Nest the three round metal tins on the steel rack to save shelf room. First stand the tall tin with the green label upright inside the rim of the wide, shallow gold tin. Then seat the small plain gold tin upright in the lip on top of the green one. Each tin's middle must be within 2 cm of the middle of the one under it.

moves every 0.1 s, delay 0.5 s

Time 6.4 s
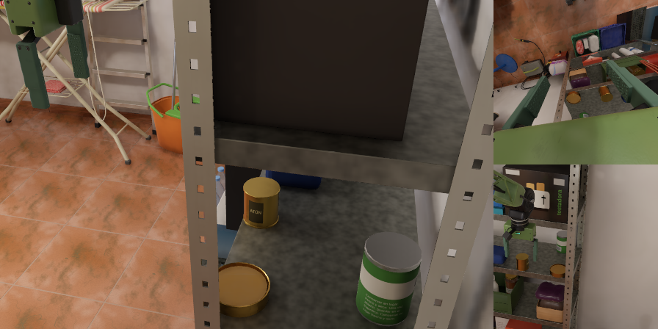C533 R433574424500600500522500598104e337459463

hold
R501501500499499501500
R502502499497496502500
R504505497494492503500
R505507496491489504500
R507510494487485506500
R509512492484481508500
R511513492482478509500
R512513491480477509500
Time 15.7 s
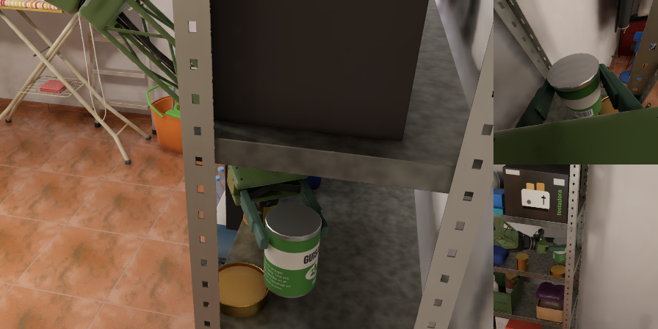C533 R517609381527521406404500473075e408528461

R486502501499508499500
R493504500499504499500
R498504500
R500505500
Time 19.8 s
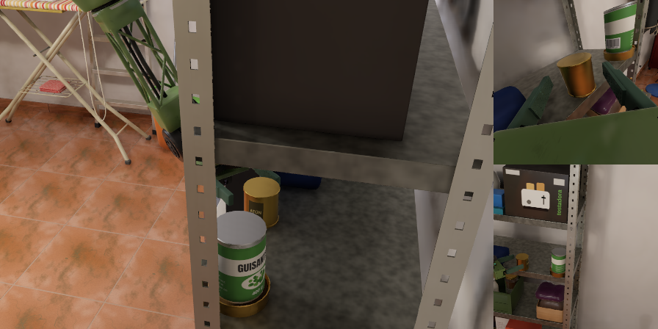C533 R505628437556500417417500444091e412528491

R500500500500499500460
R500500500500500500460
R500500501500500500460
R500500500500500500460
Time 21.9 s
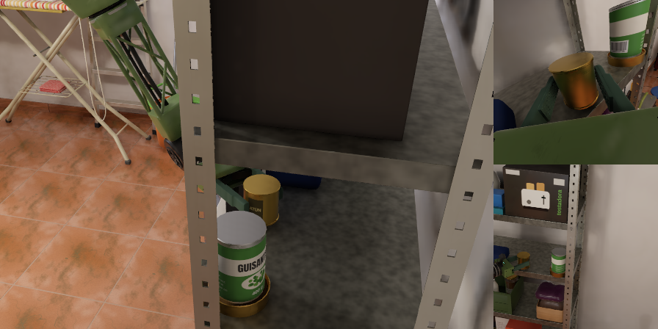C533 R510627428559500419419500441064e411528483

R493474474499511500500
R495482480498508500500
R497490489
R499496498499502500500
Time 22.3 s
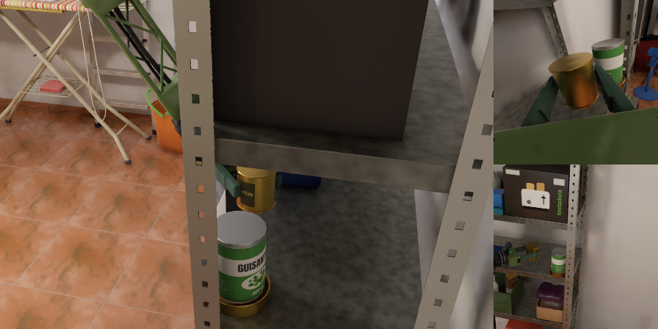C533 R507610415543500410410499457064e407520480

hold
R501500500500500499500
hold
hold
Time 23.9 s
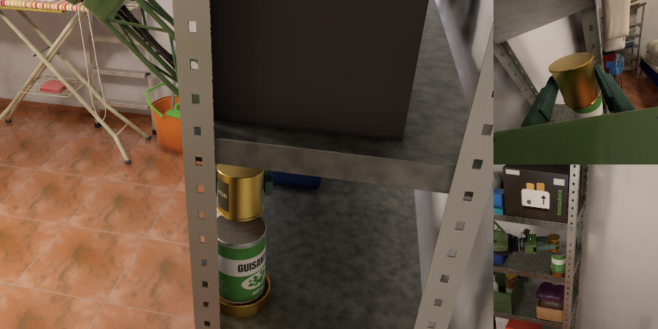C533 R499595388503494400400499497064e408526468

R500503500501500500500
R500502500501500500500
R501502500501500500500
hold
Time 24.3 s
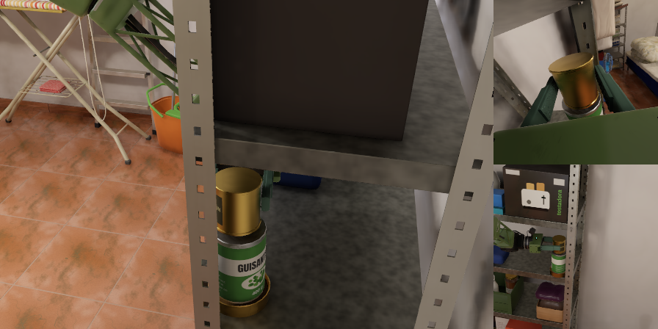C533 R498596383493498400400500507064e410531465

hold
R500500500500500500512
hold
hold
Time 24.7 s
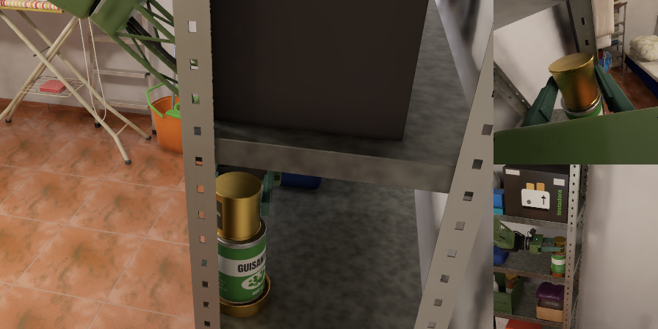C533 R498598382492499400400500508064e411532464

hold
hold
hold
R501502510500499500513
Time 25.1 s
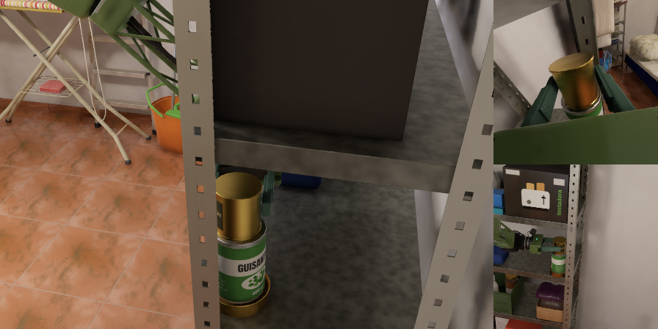C533 R498598382492500400400500508064e411532464

R501504522499499500518
R497502534
R491501539501500500516
R484499543
R479501546
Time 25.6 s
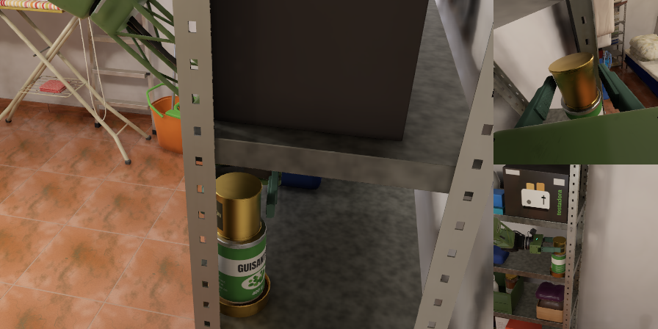C533 R498598382492500400400500508076e411532464

R478502543500501500500
R479501537
R483501529
R487501521
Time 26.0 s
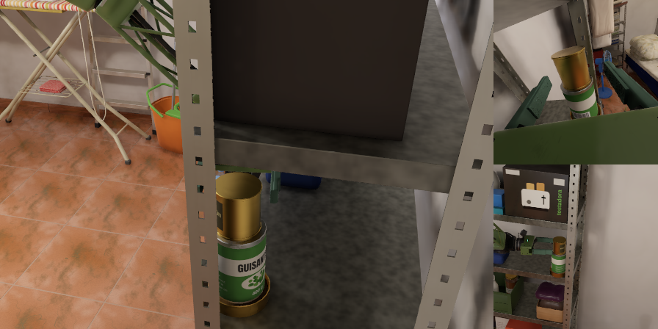C533 R497599395493499400400500507101e410528472

R493501511
hold
R500500499501501500500
hold
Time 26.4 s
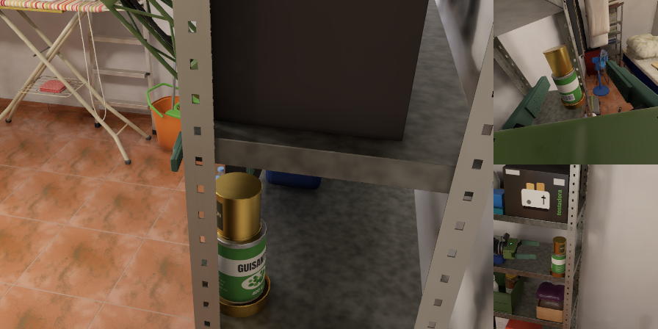C533 R487599414493500400400500507104e407521484

hold
hold
hold
hold
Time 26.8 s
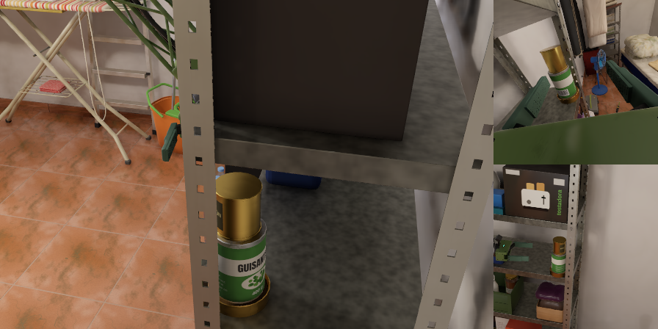C533 R484599420493500400400500507104e406518487

hold
hold
hold
hold
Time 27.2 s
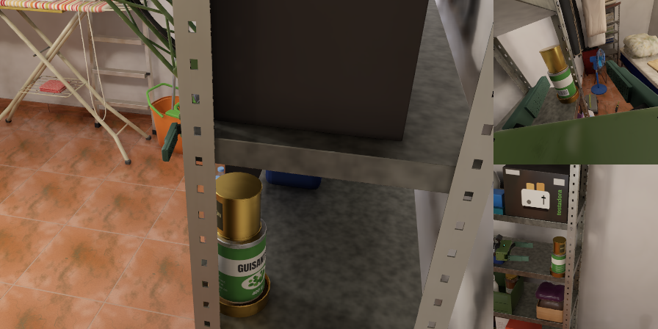C533 R484599419492501400400500508104e406518487

hold
hold
hold
hold
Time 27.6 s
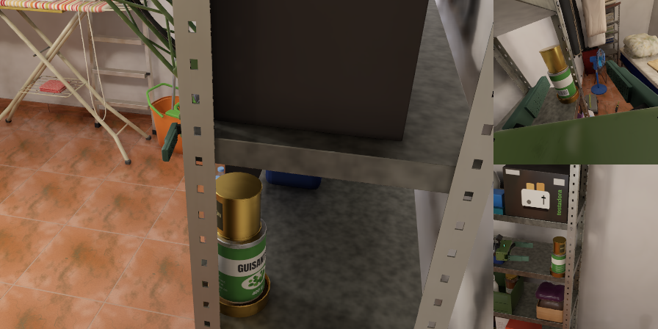C533 R484599419492501400400500508104e406518487

hold
hold
hold
hold
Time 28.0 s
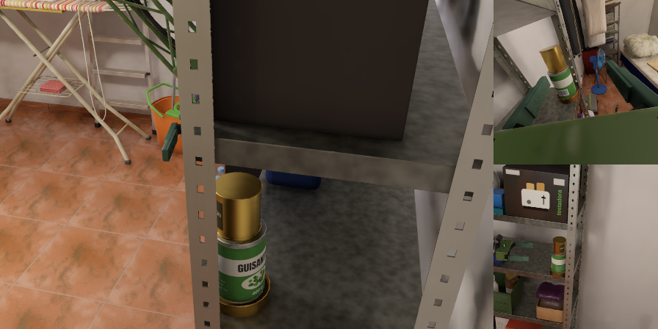C533 R484599419492501400400500508104e406518487

done
